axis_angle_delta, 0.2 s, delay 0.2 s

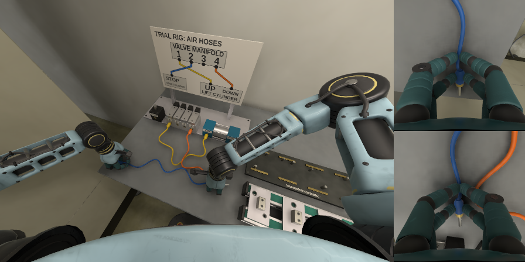R 271 -74 16, 1 0 -100, 99 -14 1, 0, tips 19 -5 131, 19 7 132, -19 11 129, -19 -13 130. L 373 322 16, 0 0 -100, -97 24 0, 1, tips 19 7 132, 19 -10 132, -19 -11 130, -19 13 131. Base. Head -2 54. Camera 126 -2 585, 59 -2 -81, -3 -100 0

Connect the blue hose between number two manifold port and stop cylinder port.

right position: 1.1 1.2 4.1; rotation: -0.09 0.13 0.99 1.5; thumb: 0.0 3.2 -2.4; index: 0.0 -4.6 -4.2; middle: 0.0 -4.0 -3.3; ring: 0.0 4.2 -3.4
left position: 1.2 -0.7 3.9; rotation: -0.03 0.03 -1.00 4.5; gripper: 0.0; thumb: -0.1 -3.4 -2.6; index: 0.0 4.7 -4.2; middle: 0.0 4.1 -3.5; ring: 0.0 -4.4 -3.5
base: 0.0 0.0 0.0
